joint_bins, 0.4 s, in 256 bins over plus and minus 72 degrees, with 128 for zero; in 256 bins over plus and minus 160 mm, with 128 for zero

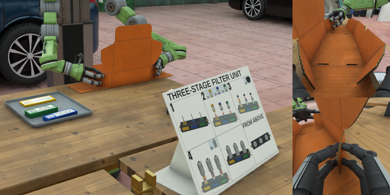R joints 25 -8 46 45 105 -106 31, 547 -152 48, 40 86 -32, 89 -45 -9, 0, tips 18 -6 147, 18 6 145, -18 5 143, -18 -7 146. L joints 25 6 41 25 123 -139 29, 485 138 49, 1 -98 -21, -100 -1 0, 126, tips 19 101 127, 18 -102 129, -18 -102 129, -18 103 129. Torso joints 692. Base. Camera 2145 -1054 602, -76 56 -33, 58 81 3

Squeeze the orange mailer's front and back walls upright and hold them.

128 128 128 128 128 128 128 0 128 128 128 128 128 128 128 128 128 128 128 128 121 123 128 134 122 140 123 255 128 127 129 128 128 128 128 128 128 128 128 128 128 128 128 128
